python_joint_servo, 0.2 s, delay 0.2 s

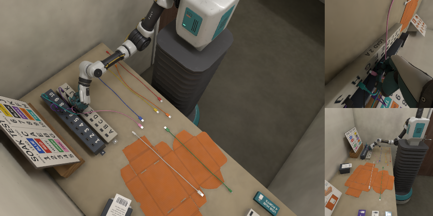R joints 18 10 78 40 -47 -123, 614 -263 881, 83 -28 -49, 16 95 -27, 0, tips 17 38 106, 19 52 108, 7 44 66, -10 42 59, -21 41 54. Torso joints 458. Base. Camera 755 326 2041, -37 -19 -91, -66 75 11
arm.servo_j([0.309, 0.166, 1.363, 0.699, -0.818, -2.144])
arm.gripper.move(0.000)
arm.move_thumb(0.017, 0.038, 0.106)
arm.move_index(0.019, 0.052, 0.108)
arm.move_middle(0.007, 0.044, 0.066)
arm.move_ring(-0.010, 0.042, 0.059)
arm.move_little(-0.021, 0.041, 0.054)
torso.move(0.458)
base.move(0.000, 0.000, 0.000)

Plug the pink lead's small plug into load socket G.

arm.servo_j([0.279, 0.175, 1.383, 0.748, -0.771, -2.197])
arm.move_thumb(0.018, 0.041, 0.104)
arm.move_index(0.019, 0.049, 0.106)
arm.move_middle(0.006, 0.045, 0.066)
arm.move_little(-0.022, 0.041, 0.053)
